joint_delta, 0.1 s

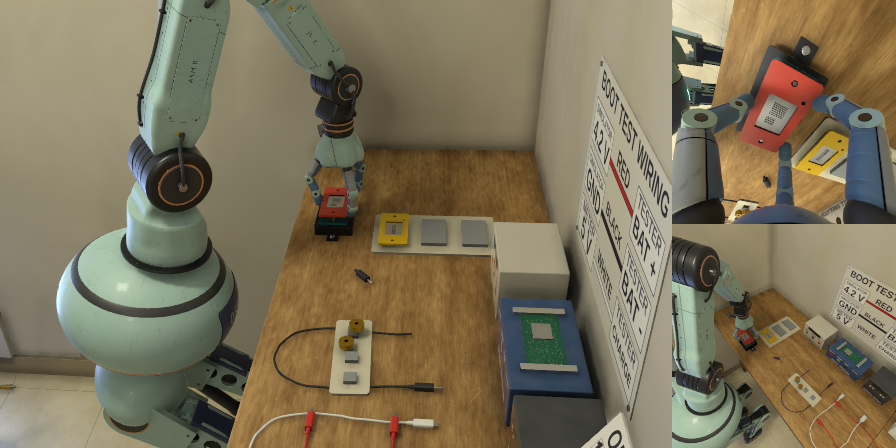R joints -32 2 136 -10 33 46, 248 164 47, 0 0 -100, 99 -12 0, 74, tips 0 -45 148, 37 21 147, -39 25 147. Torso joints 165. Camera 324 -1143 811, -6 85 -53, 100 4 -4

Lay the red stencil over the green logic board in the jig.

R500502501499497501485t500508499i496493499m501497500
